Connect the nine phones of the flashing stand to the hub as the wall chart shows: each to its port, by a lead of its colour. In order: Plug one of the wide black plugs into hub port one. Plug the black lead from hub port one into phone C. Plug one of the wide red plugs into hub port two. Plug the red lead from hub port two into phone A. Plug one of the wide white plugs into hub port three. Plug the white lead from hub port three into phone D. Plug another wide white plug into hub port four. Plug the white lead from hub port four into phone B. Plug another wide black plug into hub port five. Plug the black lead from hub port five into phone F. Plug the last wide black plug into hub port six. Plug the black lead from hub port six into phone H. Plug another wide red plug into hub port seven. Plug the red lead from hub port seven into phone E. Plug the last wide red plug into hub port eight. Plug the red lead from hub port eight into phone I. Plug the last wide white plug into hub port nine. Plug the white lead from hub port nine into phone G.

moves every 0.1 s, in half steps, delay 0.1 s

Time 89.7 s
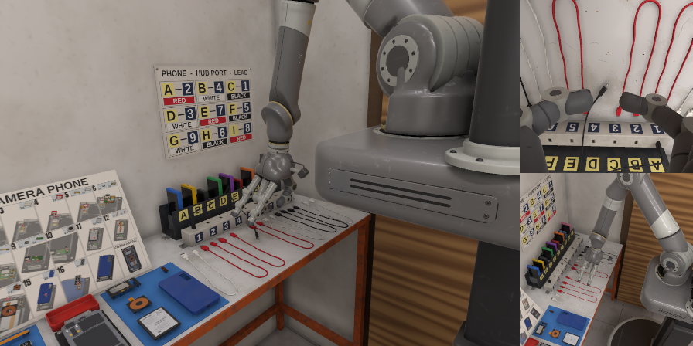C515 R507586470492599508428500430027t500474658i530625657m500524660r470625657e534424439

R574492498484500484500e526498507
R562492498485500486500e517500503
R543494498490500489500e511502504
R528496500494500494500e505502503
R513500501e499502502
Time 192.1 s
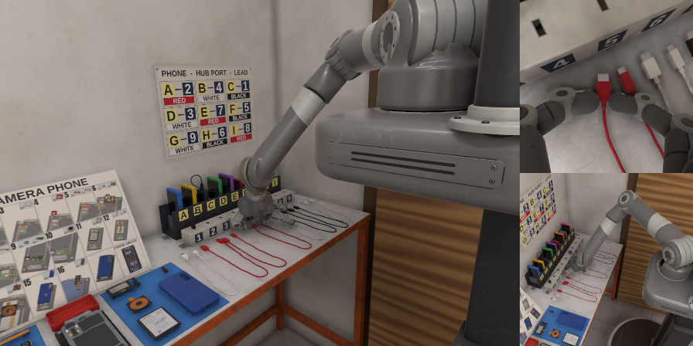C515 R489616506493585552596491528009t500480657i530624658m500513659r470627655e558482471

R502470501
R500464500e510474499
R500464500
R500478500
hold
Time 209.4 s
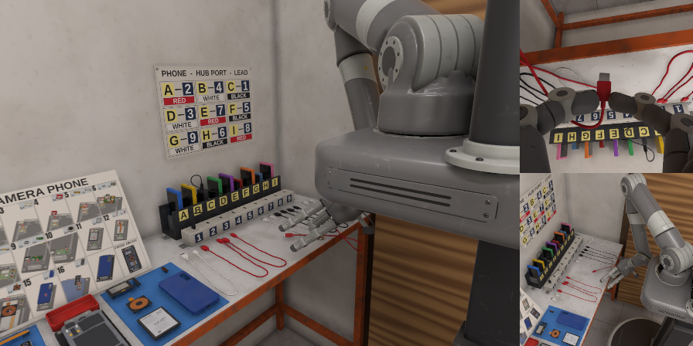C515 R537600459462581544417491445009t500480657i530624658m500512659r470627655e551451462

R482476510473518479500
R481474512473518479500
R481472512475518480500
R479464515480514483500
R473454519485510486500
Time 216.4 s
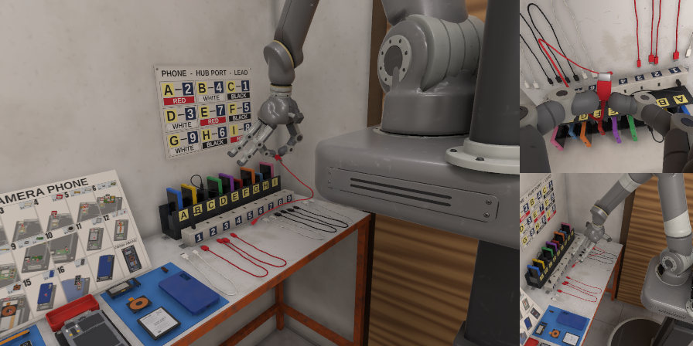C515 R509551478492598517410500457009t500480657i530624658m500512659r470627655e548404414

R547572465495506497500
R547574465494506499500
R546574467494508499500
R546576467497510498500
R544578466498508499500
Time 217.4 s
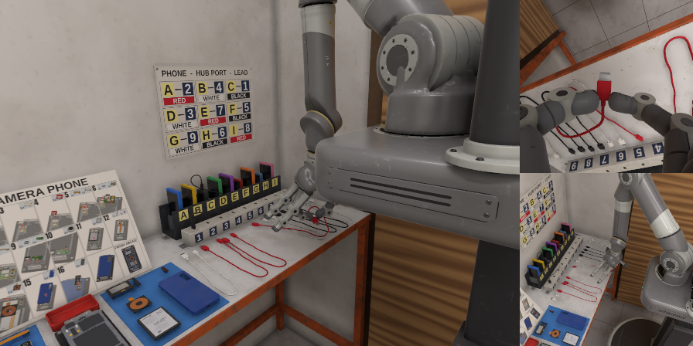C515 R533594460495599515404500471009t500480657i530624658m500512659r470627655e535425440

R522568478515500507500e466584552
R520560482517496510500e488586556
R515550486521492512500e504588556
R510540492521486515500
R504534493522480518500
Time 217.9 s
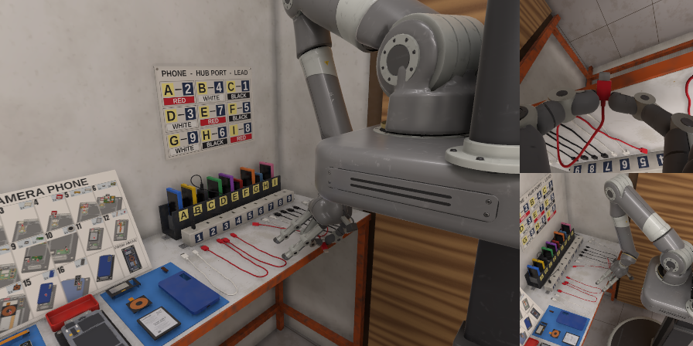C515 R538610455486595529406496467009t500480657i530625657m500512659r470627655e528448455

R504532493525478520500
R503530495526478518500
R503530495526480518500
R505530496528480519500
R505530496529480518500
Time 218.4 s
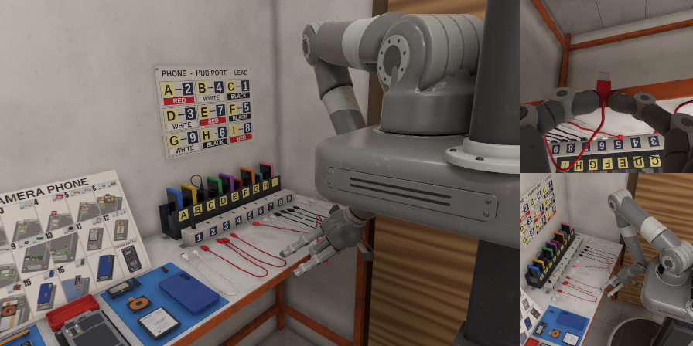C515 R539619454464582545415491448009t500480657i530625657m500512659r470627655e541474468

R505532496529480518500
R502536497526484515500
R500544500523488512500
R496554502516492508500
R495562504510494506500
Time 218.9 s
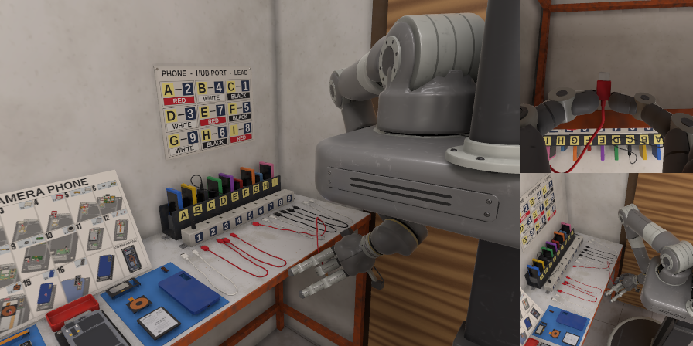C515 R539629454447564555425495434009t500480657i530625657m500512659r470627655e559502471

R493568508
R493574508
R493568508
R494554506
R498530503
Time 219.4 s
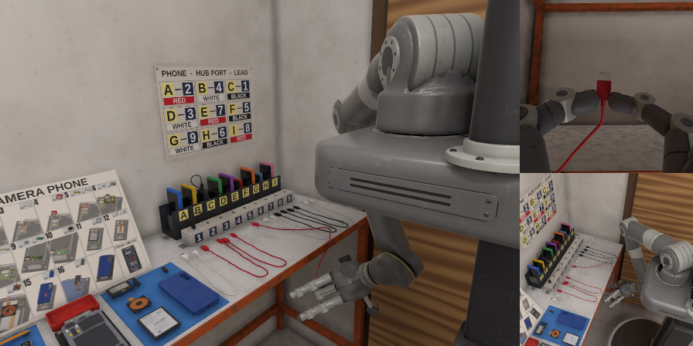C515 R537648456444561556427495432009t500480657i530625657m500512659r470627655e561521467

hold
hold
hold
hold
hold
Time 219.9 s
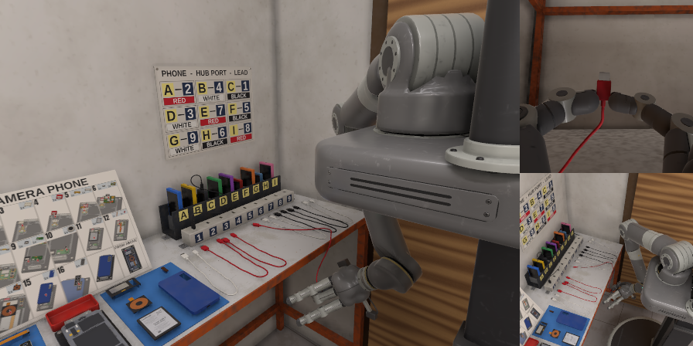C515 R537650456444561556427495432009t500480657i530625657m500512659r470627655e560523466

R500510500
R497516501
R497512501
hold
hold
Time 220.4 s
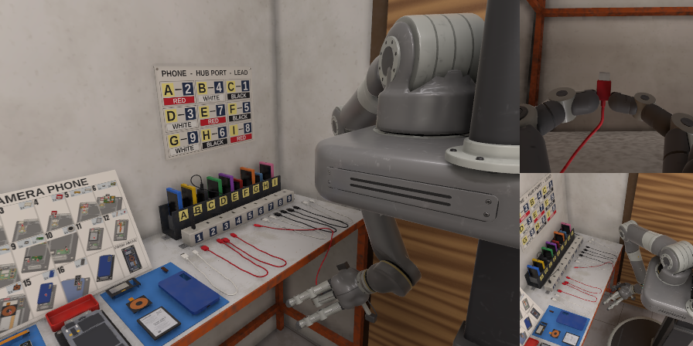C515 R537653456444561556427495432009t500480657i530625657m500512659r470627655e560525465

hold
hold
R500502500
R500510500e500512500
R500522500e502524501
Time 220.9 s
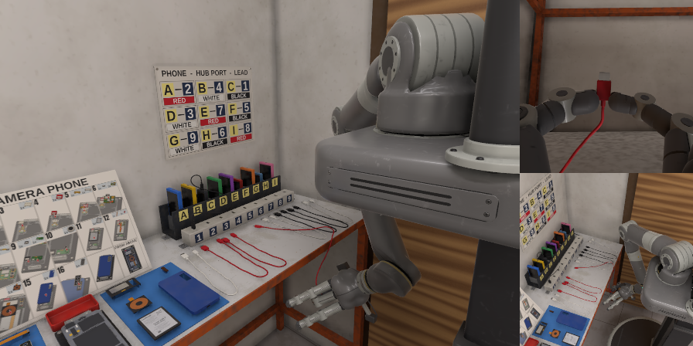C515 R537653456444561556427495432009t500480657i530625657m500512659r470627655e560525465

R500526500e502528501
R500516500
hold
hold
hold
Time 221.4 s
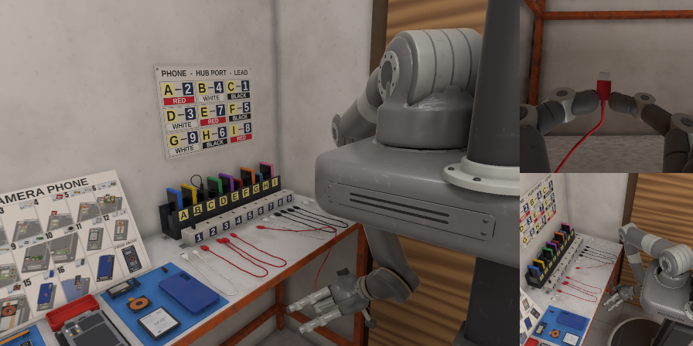C515 R537658456444561556427495432009t500480657i530625657m500512659r470627655e560530465

hold
hold
hold
hold
hold
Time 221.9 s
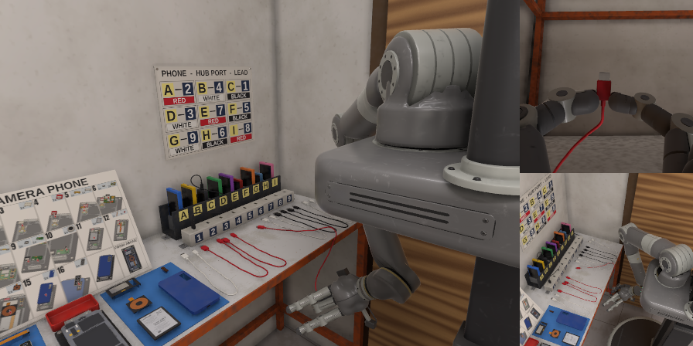C515 R537658456444561556427495432009t500480657i530625657m500512659r470627655e560530465

hold
hold
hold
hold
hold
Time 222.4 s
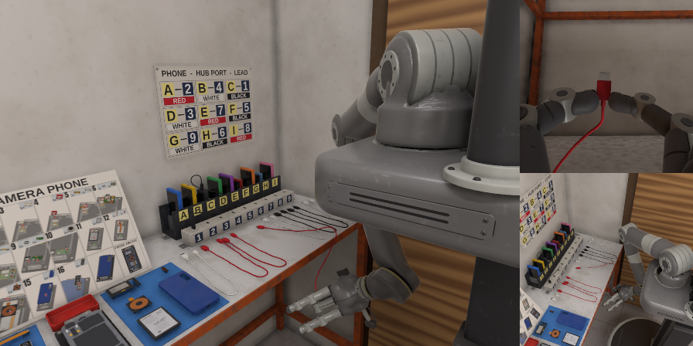C515 R537658456444561556427495432009t500480657i530625657m500512659r470627655e560530465

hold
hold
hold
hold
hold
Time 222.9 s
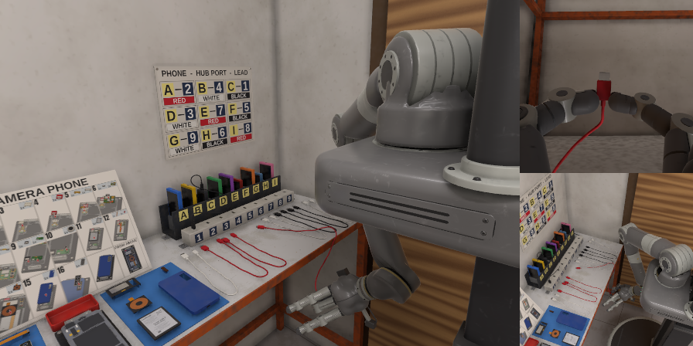C515 R537658456444561556427495432009t500480657i530625657m500512659r470627655e560530465

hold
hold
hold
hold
R500502500
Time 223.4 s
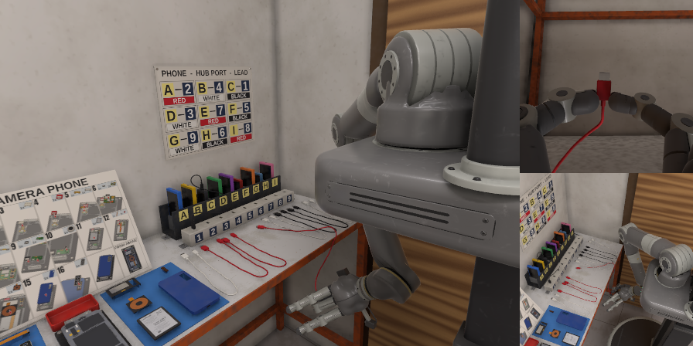C515 R537658456444561556427495432009t500480657i530625657m500512659r470627655e560530465

R500508500e500510500
R500522500e500522500
R500532500e500532500
R500530500e500532500
R500516500e499518502
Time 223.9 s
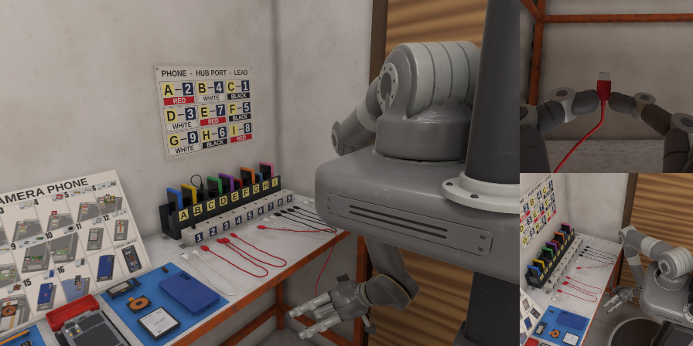C515 R537663456444561556427495432009t500480657i530625657m500512659r470627655e560535465

R500504500
hold
hold
hold
hold
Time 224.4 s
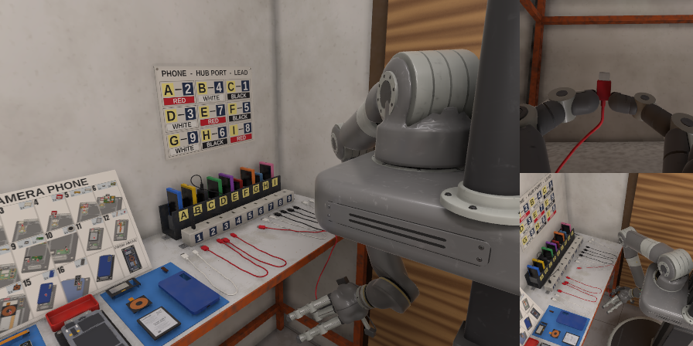C515 R537664456444561556427495432009t500480657i530625657m500512659r470627655e560537465

hold
hold
R506502506
R513506513
R523510521e523500500
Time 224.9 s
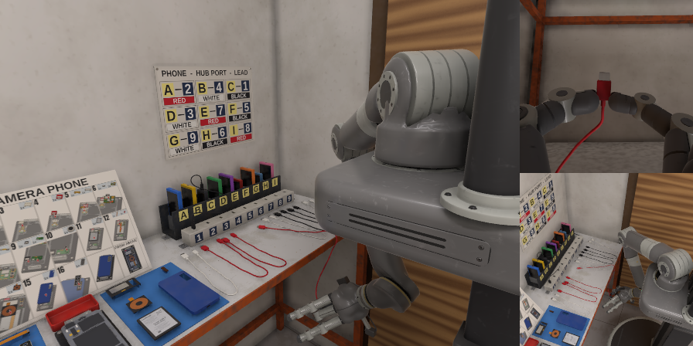C515 R538665457444561556426495432009t500480657i530625657m500512659r470627655e560537465

R528514526e538498499
R531514530e533498499
R531514530e532498498
R531514530e534498497
R531514530e527500498
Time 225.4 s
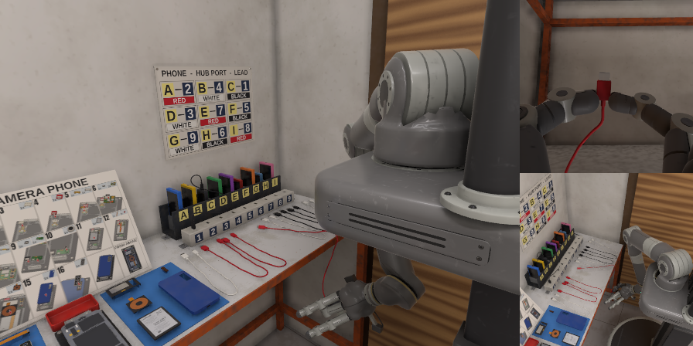C515 R545669465444561556426495432009t500480657i530625657m500512659r470627655e568537465

R531514530
R529514529
R523512523
R517508515
hold
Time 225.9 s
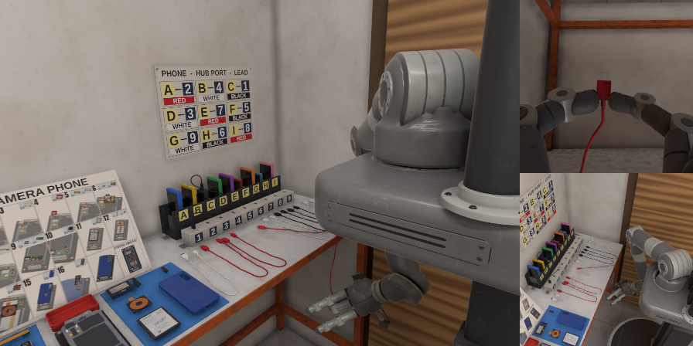C515 R553672472444561556427495432009t500480657i530625657m500512659r470627655e573538464

R502500501
hold
hold
hold
hold
